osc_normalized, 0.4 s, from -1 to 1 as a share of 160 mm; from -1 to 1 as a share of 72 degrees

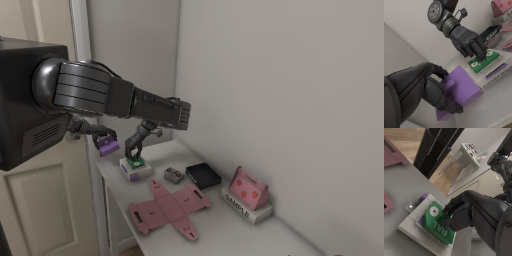R 473 -105 80, 6 0 -100, -77 64 -5, 7, tips 12 29 104, 19 49 105, 5 48 105, -9 35 47, -18 35 43. L 485 39 114, 26 -23 -94, -72 60 -34, 69, tips 13 2 104, 20 -80 105, 5 -80 105, -9 -36 47, -19 -35 43. Base. Camera -305 -516 639, 89 19 -42, 25 -96 9

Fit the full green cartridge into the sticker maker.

[0.022, 0.003, -0.082, 0.002, 0.041, -0.002, 1.00, -0.015, -0.073, 0.026, 0.007, 0.041, 0.011, 0.004, 0.037, 0.014, 0.000, 0.000, 0.000, 0.000, 0.000, 0.000, 0.000, 0.000, 0.000, 0.000, 0.000, 0.000, -0.35, 0.000, 0.000, 0.000, 0.000, 0.000, 0.000, 0.000, 0.000, 0.000, 0.000, 0.000, 0.000, 0.000, 0.000, 0.000, 0.000, 0.000, 0.000]
